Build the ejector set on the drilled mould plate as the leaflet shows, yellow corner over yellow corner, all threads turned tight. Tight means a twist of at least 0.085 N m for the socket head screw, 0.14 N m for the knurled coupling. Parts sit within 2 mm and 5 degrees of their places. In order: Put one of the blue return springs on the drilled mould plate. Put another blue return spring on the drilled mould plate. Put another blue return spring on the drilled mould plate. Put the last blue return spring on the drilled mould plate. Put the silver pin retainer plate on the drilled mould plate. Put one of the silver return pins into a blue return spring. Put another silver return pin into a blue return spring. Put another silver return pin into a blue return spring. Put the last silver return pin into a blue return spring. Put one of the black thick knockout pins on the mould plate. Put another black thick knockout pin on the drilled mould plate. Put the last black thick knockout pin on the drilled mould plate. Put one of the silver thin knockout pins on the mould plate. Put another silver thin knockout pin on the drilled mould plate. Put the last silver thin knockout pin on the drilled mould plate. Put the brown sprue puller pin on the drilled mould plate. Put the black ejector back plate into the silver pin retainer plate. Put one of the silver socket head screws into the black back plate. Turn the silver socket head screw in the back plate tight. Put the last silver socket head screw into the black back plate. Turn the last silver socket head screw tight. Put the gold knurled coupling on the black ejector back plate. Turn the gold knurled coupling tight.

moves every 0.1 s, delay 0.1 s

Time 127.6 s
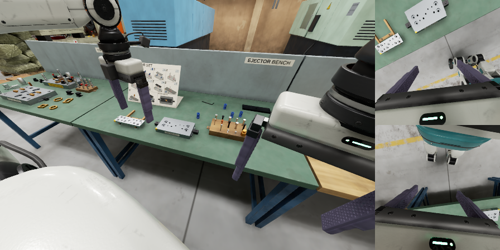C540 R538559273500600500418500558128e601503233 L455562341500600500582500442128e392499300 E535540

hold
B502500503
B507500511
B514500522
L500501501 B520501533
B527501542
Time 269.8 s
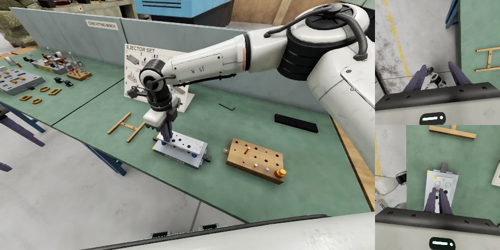C549 R480605325500600501541499591017e550516308 L381583295500600500540500592072e362534224 E493549

R500500500
hold
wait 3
R501490500500500500510
R506480499
R519478497
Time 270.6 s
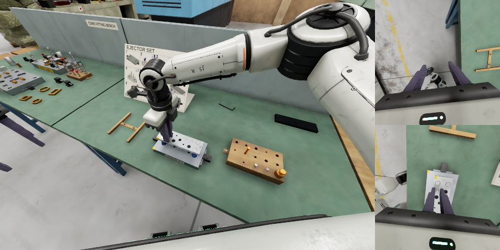C549 R480602325500600501541499591015e552514308 L381583295500600500540500592072e362534224 E493549

R533482495
R542487494
R547492493
R549495493
R550497493e545495488
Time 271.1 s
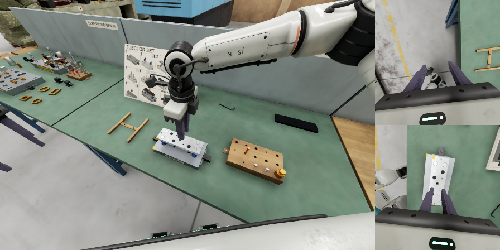C549 R501594322500600501541499591025e575508305 L381583295500600500540500592072e362534224 E493549

R550499492e545496485
R549499492e545499482
R550500493
R550501493
R550501493499500499500
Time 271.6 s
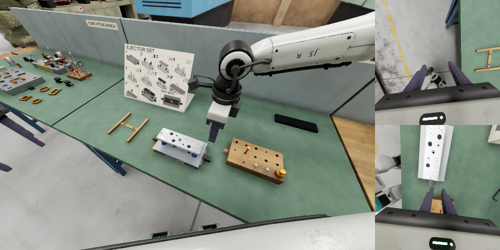C549 R528593317500600501541499591025e601509294 L381583295500600500540500592072e362534224 E493549

R549501492
R548503492
R545506494e534511468
R534510495
R521512497
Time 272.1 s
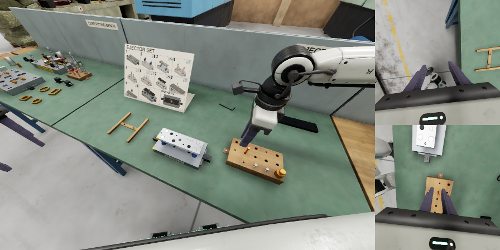C549 R554595313499600501541500591025e621516277 L381583295500600500540500592072e362534224 E493549

R510512499
R503510500
R500507500
R500504500
hold
